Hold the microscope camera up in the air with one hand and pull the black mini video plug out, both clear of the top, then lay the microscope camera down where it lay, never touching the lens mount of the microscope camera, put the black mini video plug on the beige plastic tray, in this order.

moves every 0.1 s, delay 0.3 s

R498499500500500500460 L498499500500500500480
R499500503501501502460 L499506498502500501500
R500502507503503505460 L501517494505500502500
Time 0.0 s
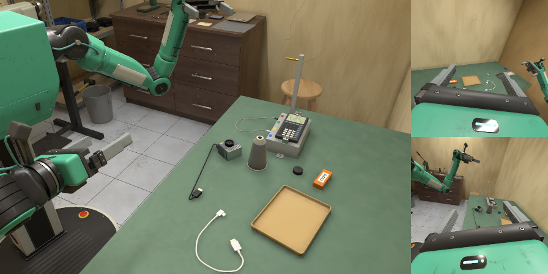C535 R456590385550507586582464456110e361648352 L513562511544507411411494455110e453643567

R501505513506505508460 L503531490508499504500
R502506518507506511460 L504542487511499505500
R503507522508507513475 L504549485513499506500
R503508523509507515500 L505553485514499507500
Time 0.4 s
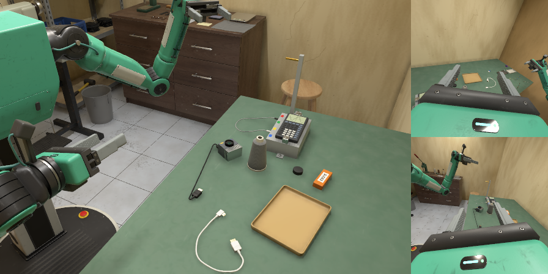C535 R457591387552507585583470452060e361648353 L514567510544512411411495455090e452644568

R503509523510507515500 L505555485514499507500
R503508522509508515500 L505554485514500507500
R502509523509508515500 L505554484515500507500
R502509523509508514500 L505554485515499507500e494499506
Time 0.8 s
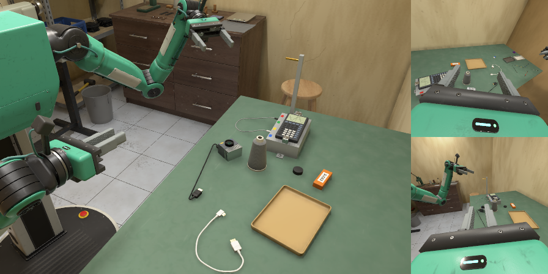C535 R459595396558508581581493442024e358652355 L516588504544532416412495452090e446648570

R502508523509507514500e502508511 L505554485514499507500
R503508523509507515500 L505553486514499507500
R503509523510508515500 L505553486515499506500
R503509523509508515500 L505553486515499506500
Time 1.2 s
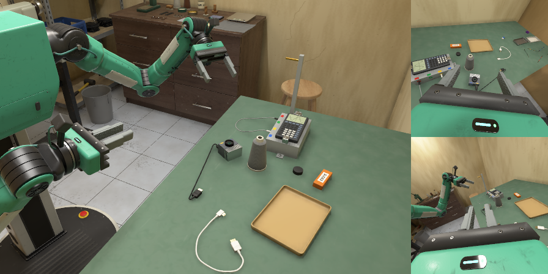C535 R461599406566511575573518434024e357655357 L519612497540553425413496451090e442649573

R502509523509508515500 L504550486514499506500
R502509523509508515500 L504547487513499506500e510495496
R502510523509507515500 L503539490510499505500
R502509523509507515500 L502529492508499504500
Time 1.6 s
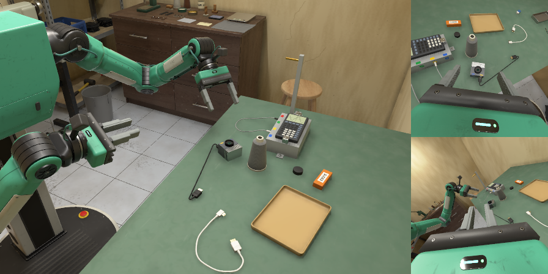C535 R463603417571517568556545430024e359658363 L522638490534573441414499449090e443645575

R502509523509508515500 L500517495505499502500
R502509523509508515500 L499506498502500501500
R502509523509508514500
R502509523509508515500
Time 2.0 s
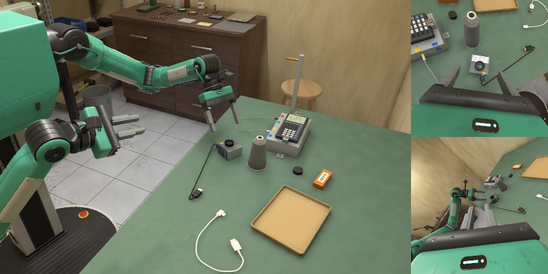C535 R465607426574523563539562432024e362660369 L523651487530581450414500448090e446645574

R502510524509507515500
R502509523509507515500 L499498500
R501510523509508515500
R501509523509508515500
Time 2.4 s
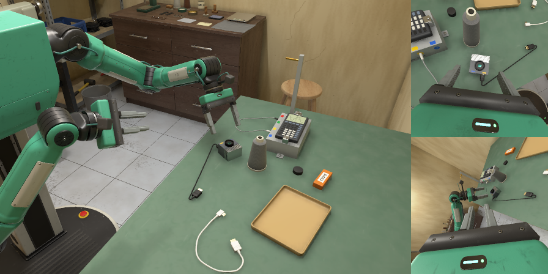C535 R466612435575531558516577438024e366662378 L523652487530582451414500448090e447644573

R501509524509508515500
R501509524509507515500e510498517
R501509523509507514500e511494504
R501509521508507513500e511492498
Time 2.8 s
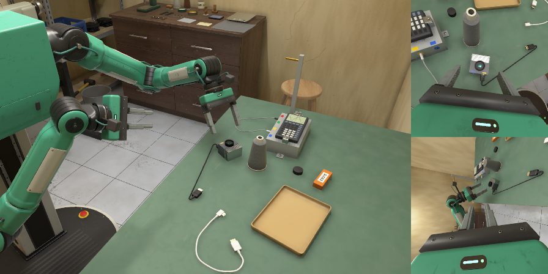C535 R468616445573540555492586449024e371664390 L523652487530582451414500448090e447644573

R500507518507506511500e510492499
R500504514505504508500e508493500
R499502508503503505500e505496501
R499500503e503498500
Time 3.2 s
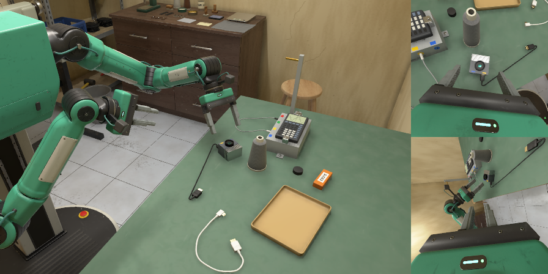C535 R469621455570548553469587462024e375662394 L523652487530582451414500448090e447644573

hold
hold
hold
R498499500
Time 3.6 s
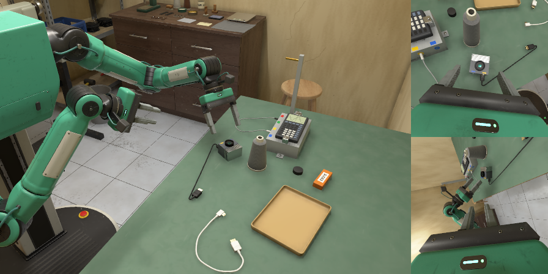C535 R469622458569550552463587467024e377661394 L523652487530582451414500448090e447644573

hold
R497499500 L498498500
L497497500
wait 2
L500501499
L502508494
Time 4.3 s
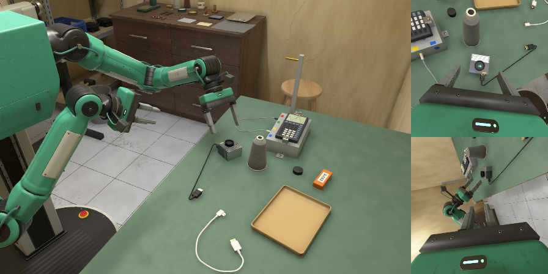C535 R469622458569550552463587466024e377661394 L523651487530582451414500448090e447644573

L504516489500499500500
L507525484
L509529481500499500500
L509527482
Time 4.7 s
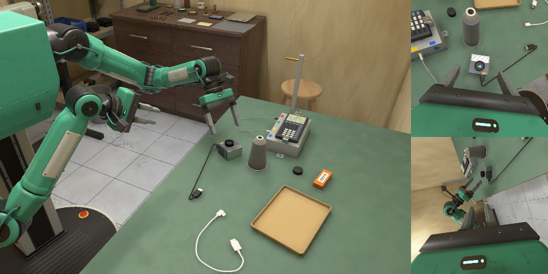C535 R469622458569550552463587466024e377661394 L524653486530582451414500448090e447645573

L507522486
L505516490e500510487
L503511492
L501505496
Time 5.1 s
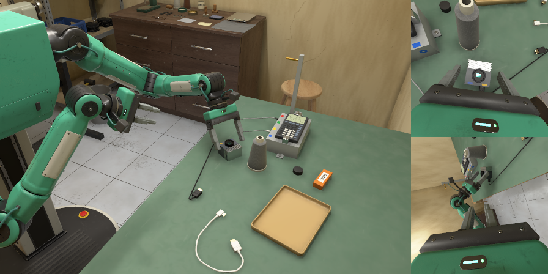C535 R469622458569550552463586466024e377661394 L527664479530582451415500447090e448649567

L499501499
hold
hold
L499499500500500499460
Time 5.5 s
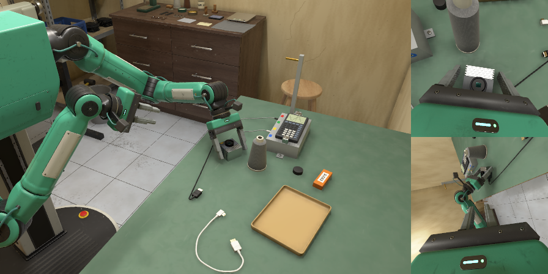C535 R469622458569550552463587466024e377661394 L529670475530582451415500447090e448652563

L499499500500500500460
L499499500500500500460
L499498499500500500460
L498497499500500500490
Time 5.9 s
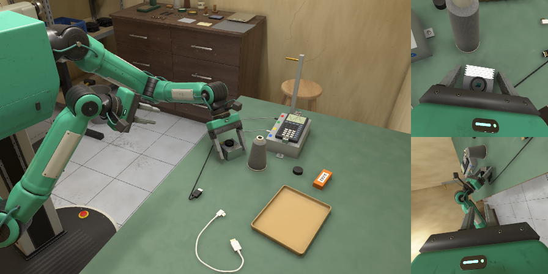C535 R469622458569550552463587466024e377661394 L529670475530582451415500447075e448652563

L498488500500499500490
L497478500499499501490
L491468498498497504500
L485465495496495507500
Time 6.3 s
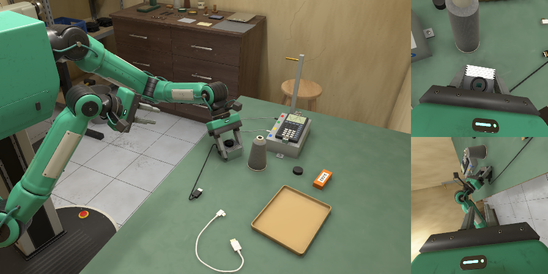C535 R469622458569550552463586466024e377661394 L529670475530582451415500447060e448652563

R502501502e502497497 L480468493494493509500
R505504505e504495494 L477475492493491511500
R508506507e506493490 L476479491492491512500
R508507508e505494495 L476480491492491512500
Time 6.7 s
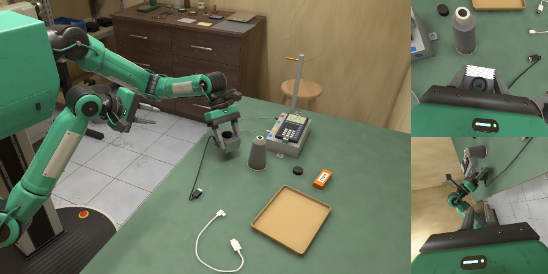C535 R469622458569550552463587466024e377660393 L525658474527582449419492443060e451649563

R510507509e505496501 L476480491492491512500
R510507511501499500500e506494499 L475480491493491512500
R510507509e507492494 L477481492493491512500
R508506507500500500500e506492494 L480483492494492510500
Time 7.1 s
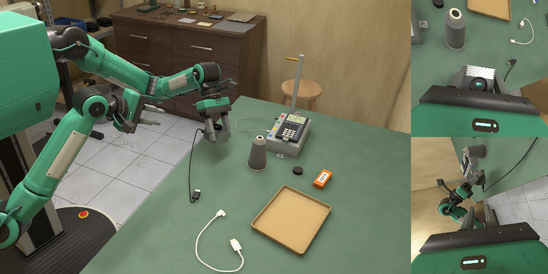C535 R472624460569550552463586466024e379658391 L517650471521580444428474435060e450651561

R507505506e505495499 L484487494495494508500
R505504506 L488489496496496506500
R503502503 L493494498
R500500501 L497497499
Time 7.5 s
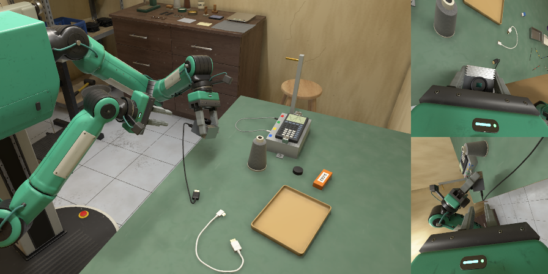C535 R477628464569550553462587467024e381656390 L508643467516578439443456430060e450654558

L498498499
hold
R499500500
R505505504
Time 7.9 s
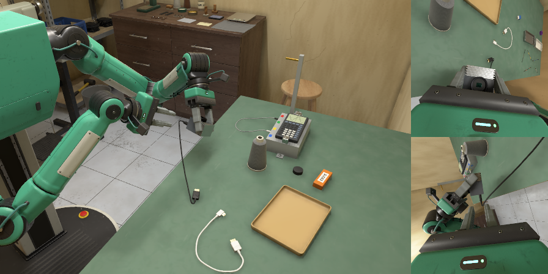C535 R479629466569550553462586467024e382655391 L505640466514576437448451430060e449655556

R511511510e506494500
R516515514e509490497
R518515515e509491503
R515512513e507495507 Le500502496
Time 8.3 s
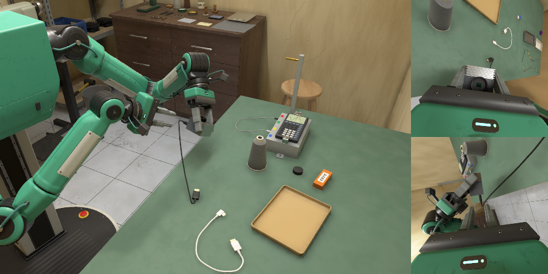C535 R481631467569550553462586467024e383655391 L505640466514576437448451430060e449655556

R510508510e507493502
R507506508e508491497
R506504506e507491497
R504502504e504495499
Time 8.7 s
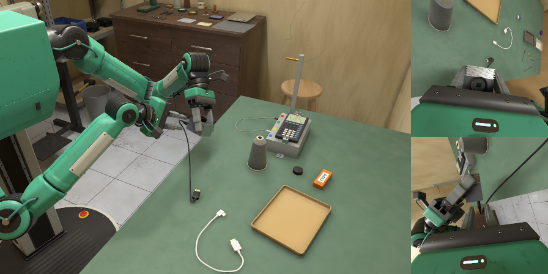C535 R487637472569550553462586467025e386652392 L505640466513576437448451430060e449655556

Re502498499
hold
R498499500
hold
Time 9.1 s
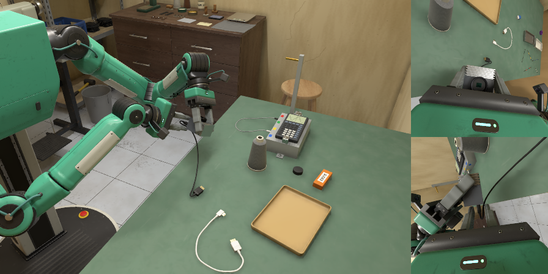C535 R491639475569550552462586467024e388649391 L505640466514576437448451430060e449656556

R498499500500500499476
hold
hold
hold
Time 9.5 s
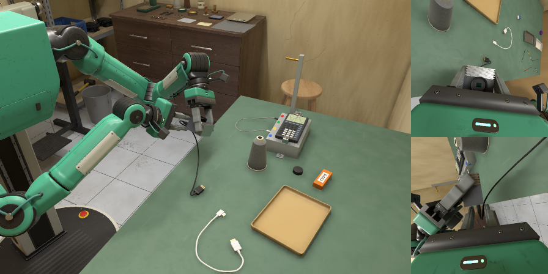C535 R491639475569550552462587467024e388649391 L505640466514576437448451430060e449656556

hold
R496499502
R493498505
R487497509
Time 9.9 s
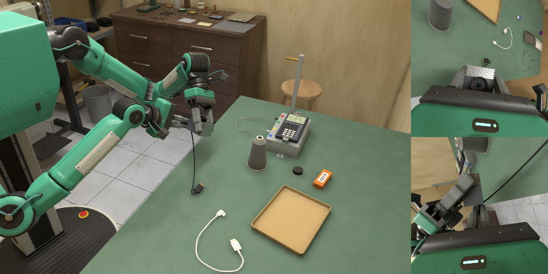C535 R491639475569550552463587467007e388649391 L505640466514576437448451430060e449656556

R482497513
R480497515
R484497512
R489497508
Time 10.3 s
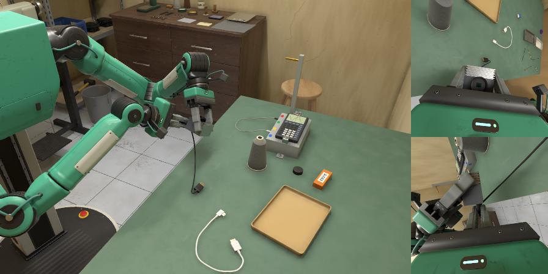C535 R488639477569550552463587467003e387651392 L505640466513576437448451430060e449656556

R494498504
hold
hold
hold
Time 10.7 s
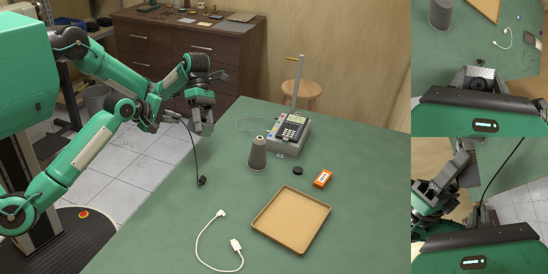C535 R483638481569550552463587467008e386652394 L505640466514576437448451430060e449656556

hold
R500499499
hold
hold
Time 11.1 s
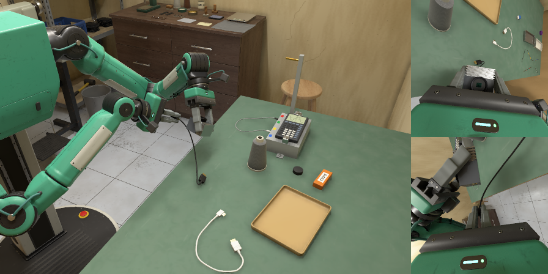C535 R482638481569550553463587467008e386652394 L505640466514576437448451430060e449656556

hold
hold
hold
hold
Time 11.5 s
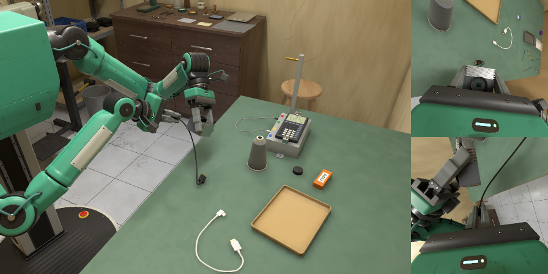C535 R483638481569550553463587467008e386652394 L505640466514576437448451430060e449656556

hold
hold
hold
hold
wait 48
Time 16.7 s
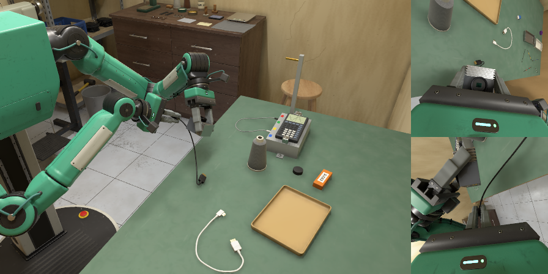C535 R483638481569550553463587467008e386652394 L505640466514576437448451430060e449656556

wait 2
R496498497499497499500 L503502502502502498500
R492497493497493497500 L509507504503504495500
R489497489495489496500 L514511506505506492500
R487497487493486495500 L518514507506507490500
R485495486492484494500 L520516508507509488500
R485496485492483493500e500481466 L521518509508509487500
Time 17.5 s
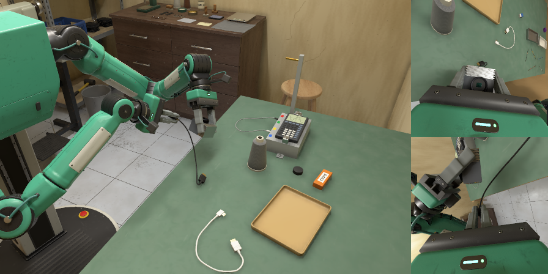C535 R480638479566550557469586460008e386651389 L509644468515578439442457431060e450654557

R485496484492483493500 L522517509508509487500
R486496483492483494500 L522517509508509488500
R487497483492484494500 L522517509507509488500
R488498483492484494500 L521519509507509488500
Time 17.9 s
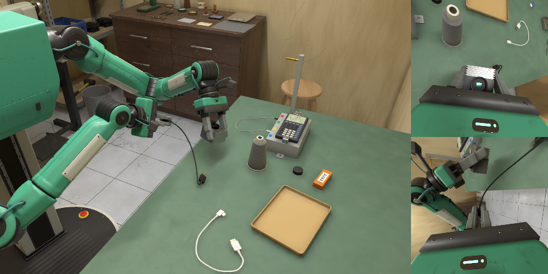C535 R475636473556551565488583445008e385644375 L518651471522581445427476436060e451651561

R488498483492483494500 L517523507506507490500e497501502
R488498482492483494500 L512525505504505492500e494505499
R489499481492484494500 L506522503502503495500e494506499
R489500481492484493500 L502515502e496505499
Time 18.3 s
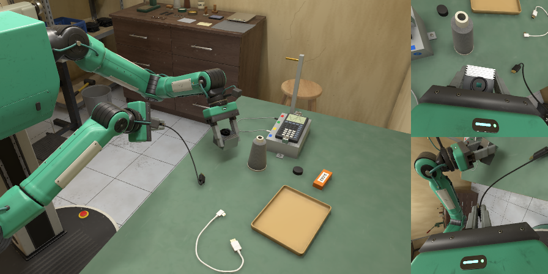C535 R470635467546554570507577436008e384639367 L527659474528582450417494444060e451649563

R490501481491484493500 L499511501
R490501481492484494500 L498509500501500500500
R490502480492484494500
R491504480492483494500 L499500499
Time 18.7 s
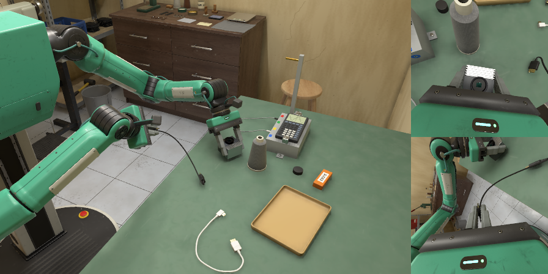C535 R466636459534559573529567432008e383633360 L530668476531582451415500447060e449651563

R492504479491483494500
R492505478491484494500
R493506477492484494500
R493507478492483494500
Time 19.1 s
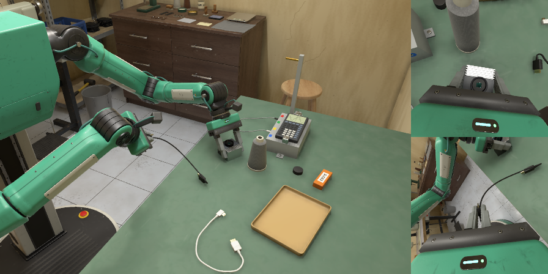C535 R463637451522565573551556435008e382629355 L529670475530582452415500447060e448652563

R495508477492483494500
R495508476492484494500
R497509475492484493500
R498509475492484493500
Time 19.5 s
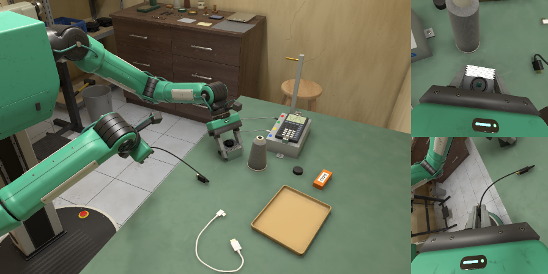C535 R460640440509573568573542445008e382624351 L529670475530582452415500447060e448652563

R500510474491484494500
R501511474491484494500
R502512474491484494500
R504513474492484494500
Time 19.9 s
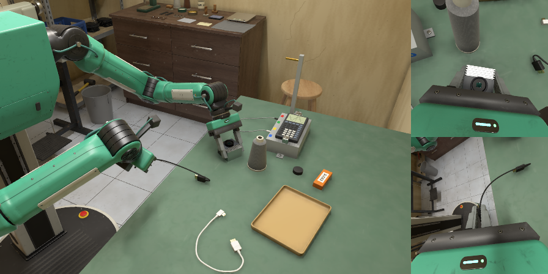C535 R459644431502579561586530458008e381622350 L529670475530582452415500447060e448652563

R507513474492484494500
R508513474492483494500
R510513475491483493500
R512514475491484493500
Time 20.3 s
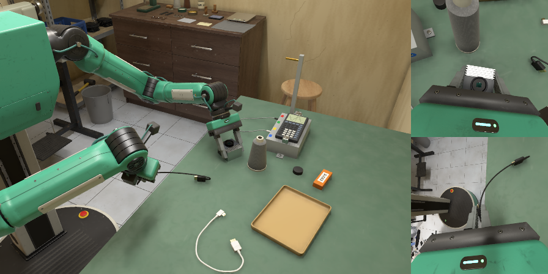C535 R462650418496586550596517479008e383617349 L529670475530582452415500447060e448652563

R514515476491484494500
R515515477492484494500
R515519479492485494500
R514523481493487494500
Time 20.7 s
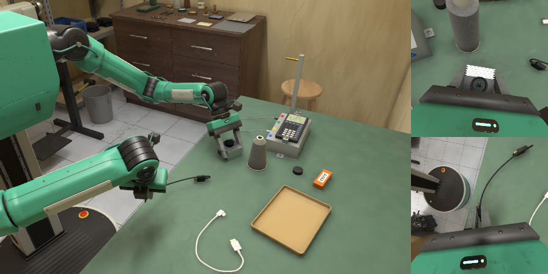C535 R466656409493592539600508499008e385614350 L529670475530582451415500447060e448652563

R509524488495491496500
R504522495498496498500
R500514498
R499504499500500499500
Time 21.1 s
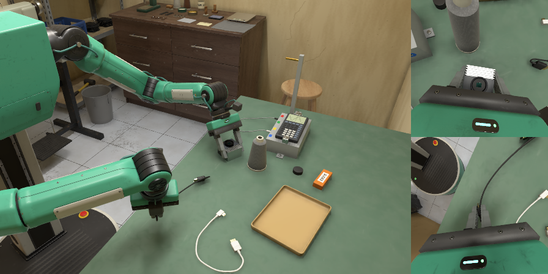C535 R473665401493596528598501519008e389612353 L529670475530582451415500447060e448652563

R499499500
hold
hold
hold
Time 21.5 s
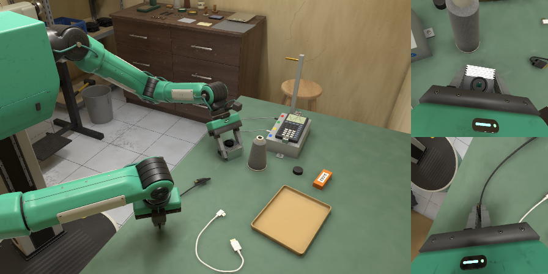C535 R473669400494596527598500521008e389614354 L529670475530582452415500447060e448652563

hold
R498499501
hold
hold
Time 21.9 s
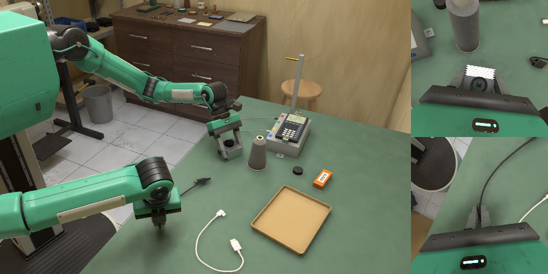C535 R473669400494596527598500521008e389614354 L529670475530582451415500447060e448652563

hold
hold
hold
hold
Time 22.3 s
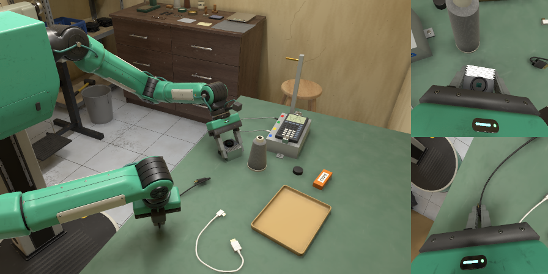C535 R473669400494596527598500521008e389614354 L529670475530582451415500447060e448652563

hold
hold
hold
hold
hold
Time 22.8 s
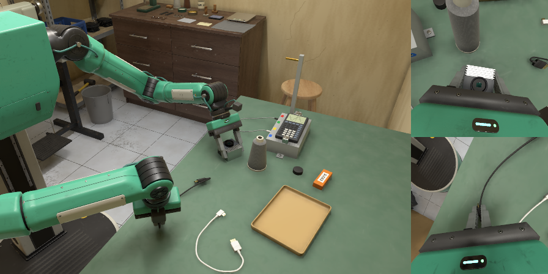C535 R473669400494596527598500521008e389614354 L529670475530582451415500447060e448652563

hold
hold
hold
hold
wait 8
